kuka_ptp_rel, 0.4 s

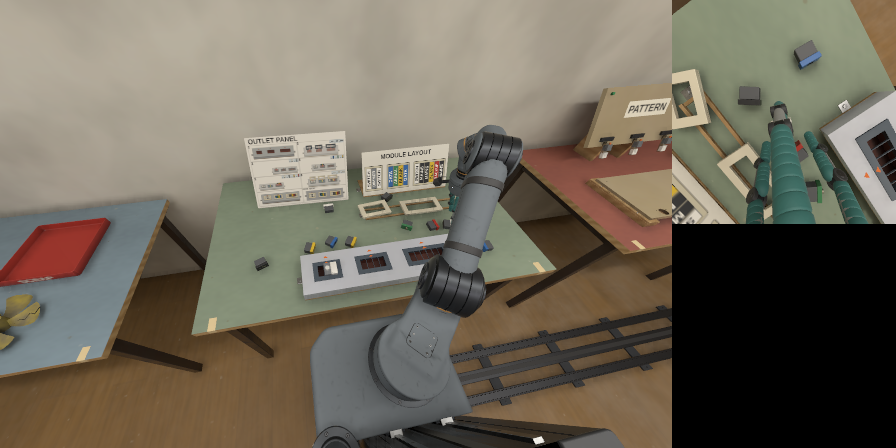R joints 47 -14 49 76 -35 64 41, 515 -428 83, -10 -23 -97, -98 -14 14, 68. Torso joints 753. Base. Camera 16 155 761, 62 -11 -78, -17 -99 0

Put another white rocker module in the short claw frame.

PTP_REL {A1 -0.33, A2 0.63, A3 1.93, A4 -1.27, A5 -0.59, A6 -0.37, A7 2.29}
GRIP(67.8)
